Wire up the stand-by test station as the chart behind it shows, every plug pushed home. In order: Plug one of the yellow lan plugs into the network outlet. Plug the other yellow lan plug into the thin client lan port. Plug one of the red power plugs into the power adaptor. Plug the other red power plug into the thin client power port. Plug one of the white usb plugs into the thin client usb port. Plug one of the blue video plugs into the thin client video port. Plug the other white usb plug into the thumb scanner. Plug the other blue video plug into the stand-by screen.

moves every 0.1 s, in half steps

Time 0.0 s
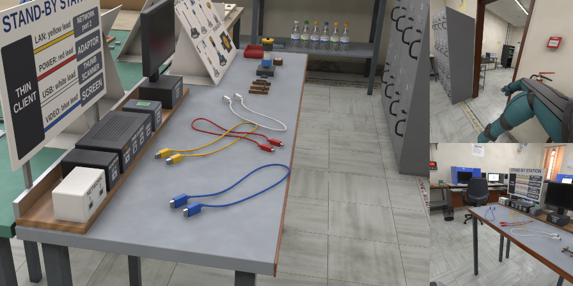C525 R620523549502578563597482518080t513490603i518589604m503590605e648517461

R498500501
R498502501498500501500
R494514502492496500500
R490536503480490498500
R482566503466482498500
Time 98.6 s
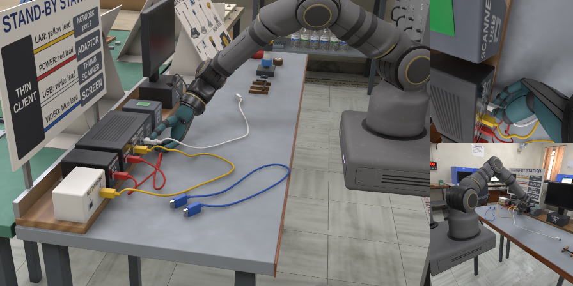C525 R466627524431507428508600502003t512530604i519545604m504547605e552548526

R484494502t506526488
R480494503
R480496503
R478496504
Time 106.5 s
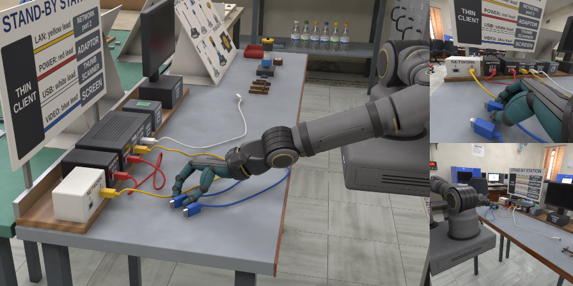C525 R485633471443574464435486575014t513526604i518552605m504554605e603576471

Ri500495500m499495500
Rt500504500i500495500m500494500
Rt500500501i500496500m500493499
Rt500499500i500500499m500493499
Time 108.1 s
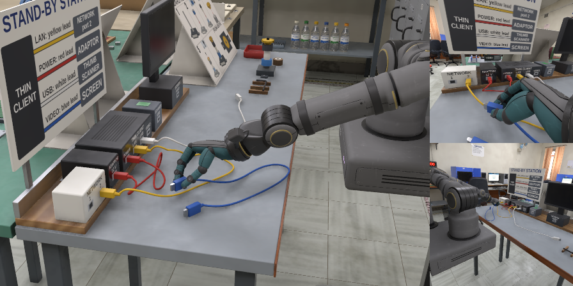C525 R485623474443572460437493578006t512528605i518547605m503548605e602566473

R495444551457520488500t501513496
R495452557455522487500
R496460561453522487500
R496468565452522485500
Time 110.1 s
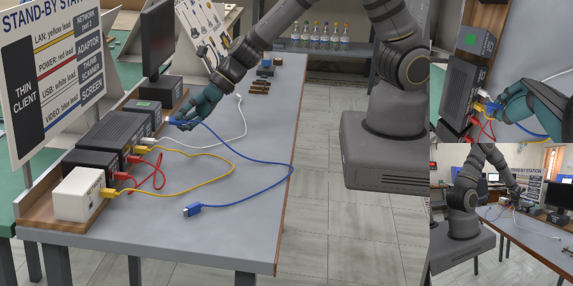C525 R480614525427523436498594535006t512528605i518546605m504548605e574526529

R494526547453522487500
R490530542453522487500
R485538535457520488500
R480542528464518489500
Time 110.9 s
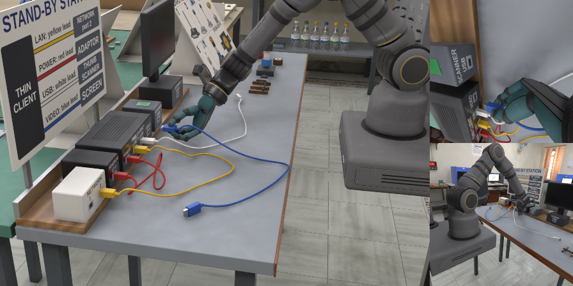C525 R476623533418510443511599502006t512529605i518547606m504548606e562535535

hold
hold
hold
R491508503497498499500
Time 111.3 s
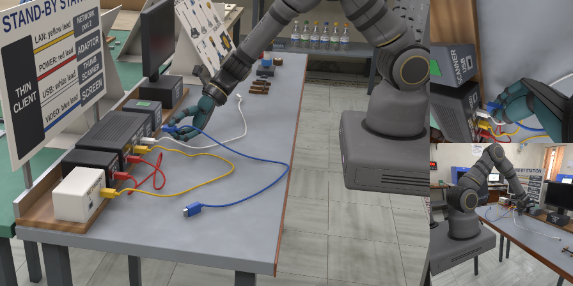C525 R476623533418510443511599501006t512528605i518547605m504548606e562535535

R483516506495496498500
R475520507493496498500
R475518507493496498500
R477512506
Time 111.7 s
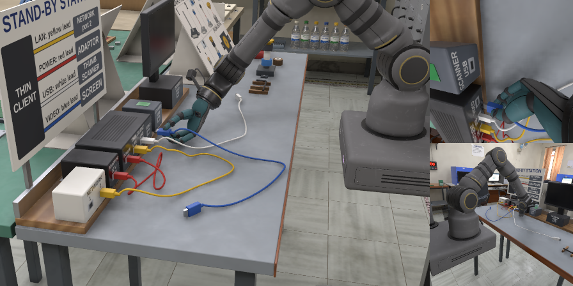C525 R473626534420509441512599499006t512528605i518547605m504548606e558538536

R479506507
hold
R491500503
hold
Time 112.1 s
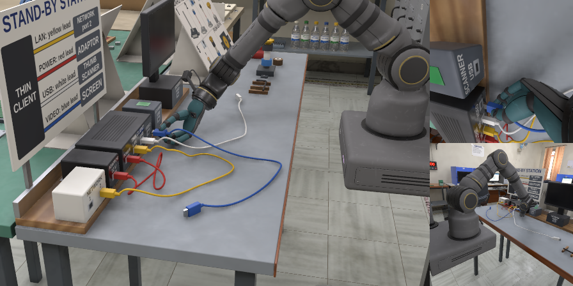C525 R470626535420508441512599498006t512528605i518547605m504548606e557541537

hold
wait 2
R498500501500498500500
R496500501
R492500503
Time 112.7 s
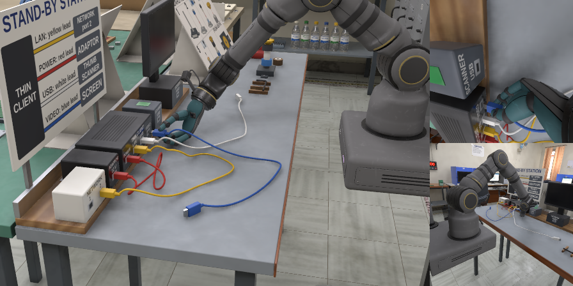C525 R470626535420508440512599498006t512528605i518547605m504548606e556541537

R491498503
R489498504
R491498503
hold
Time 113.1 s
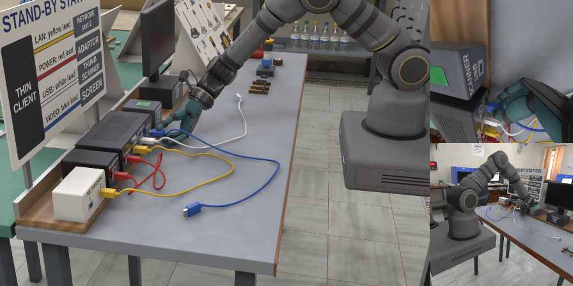C525 R469626535420508440512599498006t512529605i518546605m504549606e556542537

Rt504515495i498489496
Rt504516494i498488495m500496498
Rt504518493i499487495m500495498
R496500501t504519493i500487494
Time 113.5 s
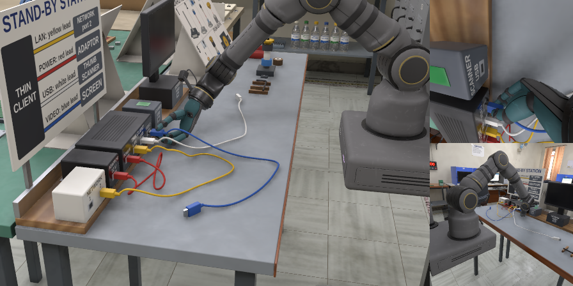C525 R469626535420508440512599498006t512529605i517547605m504548606e556542537

hold
Ri498486494
Rt505521491i498485493m500494497
R494498502t506527487i498481490m500492496
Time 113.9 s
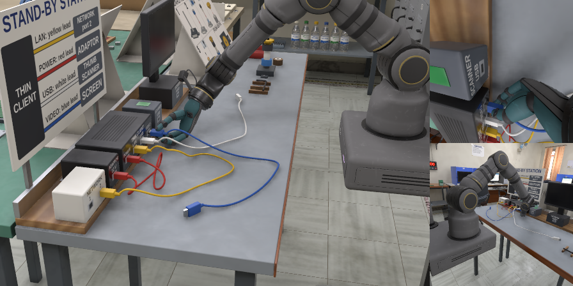C525 R468626535420508440512599498006t512529605i518546605m504549606e555542537

Rt506528487i498480490m500491496
R492498501
R490498502
R487498500
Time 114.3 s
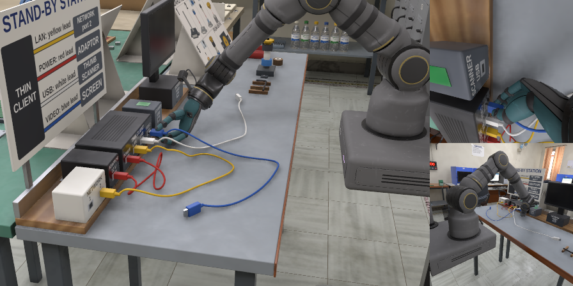C525 R468626535421508440512599498005t511529604i517546605m503548606e555542537

R484498502
R482498502
R482496502498500501500
R479496501
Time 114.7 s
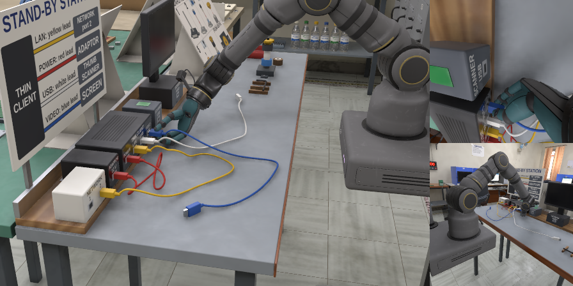C525 R467626535421509440512599498005t510530604i517546605m503549606e555543537

R477496502
hold
R484496502500500500500t505527487i499482491m501490495
R485496499
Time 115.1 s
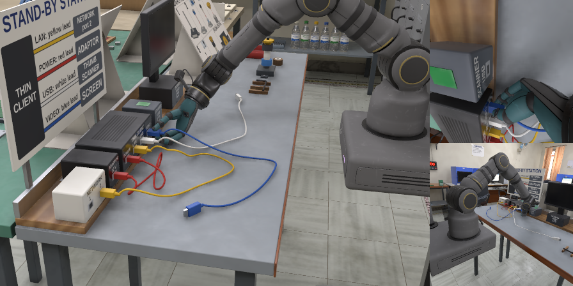C525 R466626536421508440512599497005t510530604i517547605m503549606e554544538

hold
hold
hold
R496498499
R502500499
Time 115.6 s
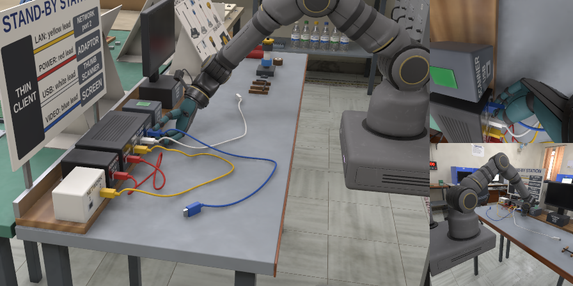C525 R466626536421509439513599498005t510531604i518547605m502549606e554544538

R506500498e504496492
R506500500
hold
Rt504524489i498484492m501491495
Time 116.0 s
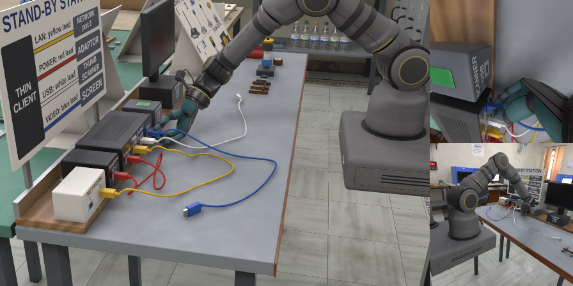C525 R467626536421508440512599497005t511530604i518547605m503549606e555543537

Rt503521491i498486494m501492496
Rt503524490i497485493m501491496
Rt504527487i497483492
Ri500481491m501490495
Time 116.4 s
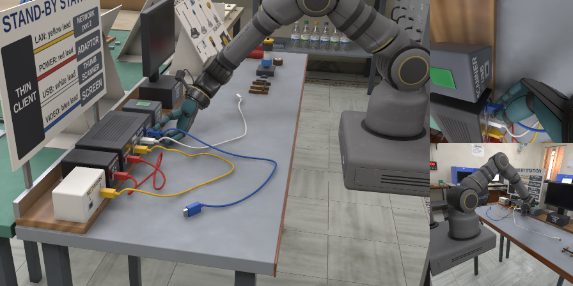C525 R467626536421508440512599498005t510529604i514547605m503548605e555543537

Rt505528487
hold
Rt502522491i498487494m500493497
R500498500t500508498i499496499m500497499
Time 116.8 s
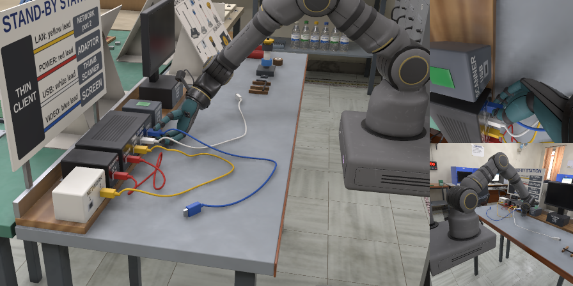C525 R467626536421508440512599497005t511529604i519546605m503549606e555543537

R498498501t500499500i499501500m500501500
R498496501t500499500i499501500m500501500
R498494501t500498500i500502500m500502500
Rt500498500i500502500m500502500
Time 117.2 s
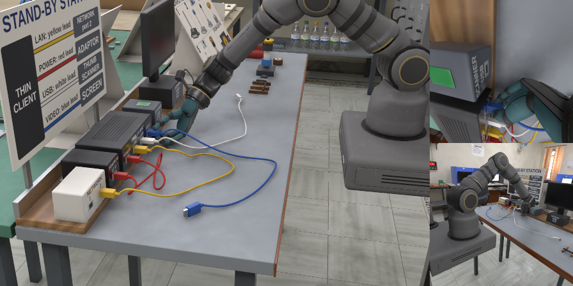C525 R467626536421508440512599498010t511527605i518549606m503551606e555543537

R501492504t500495499i500506499m500505499
R515490512t501495500i499508499m500507499
R532484523i499508499m500506499
R551470530i500503500m500502500
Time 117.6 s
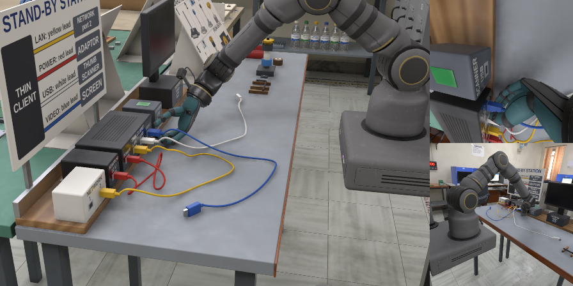C525 R468625537421508440512599498022t512523604i518557605m503557605e556542537

R562456535502500499500t501499500
R564452541511504490500
R557456547521508482500m500499500
R551464552528512473500
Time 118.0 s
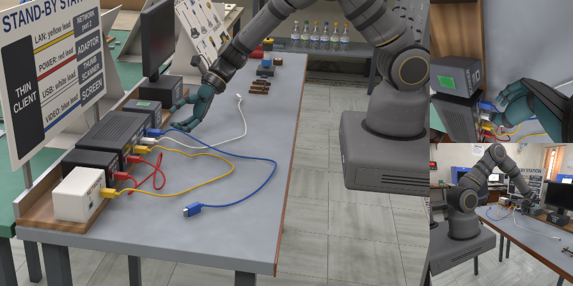C525 R478619543420514442516599502022t512522604i518557605m503557605e563534537

R548470557534514471500
R546474564537514467500
R548478568537514467500
R547480572539516467500
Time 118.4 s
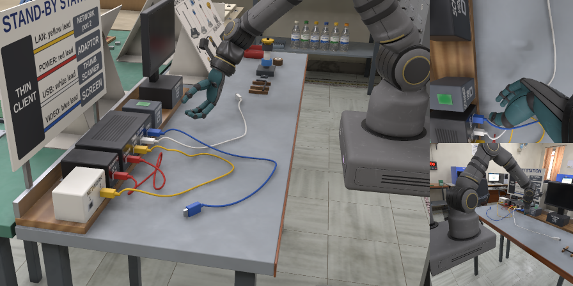C525 R485615552420536452532593517022t513522604i518557605m503557605e570528534

R551484575539516467500
R553486581539516467500
R556488584539516467500e506500468
R560490589539516467500e497504469
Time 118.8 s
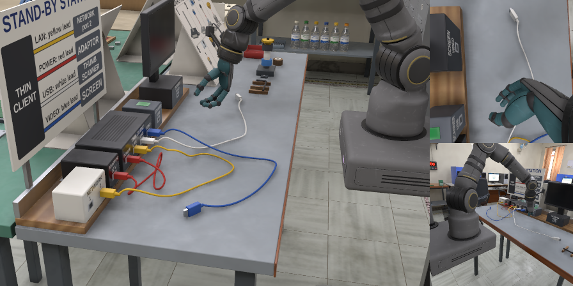C525 R494614564425558468549581532022t513522604i518557605m503557605e573527530

R560492591539516467500
R561494593539516467500
R561496593539516467500
R560498589538516465500
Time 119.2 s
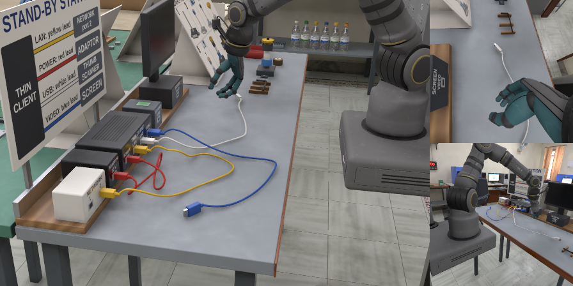C525 R504614579435575487565564541022t513522604i518557605m503557605e572528526

R556500584538514465500
R551502577539514467500
R547504572539514467500
R545506567539516467500
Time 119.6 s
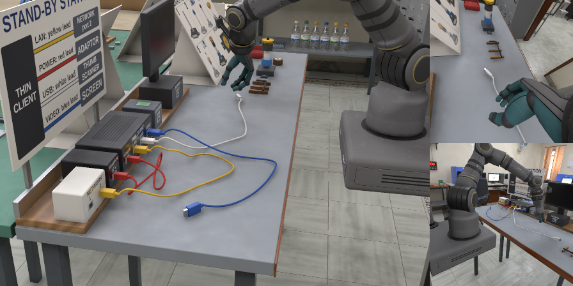C525 R513614592449586507578542547022t513522604i518557605m503557605e566533521

R541508562539516467500
R536512557539516467500
R532516554539514467500
R528524549537514467500
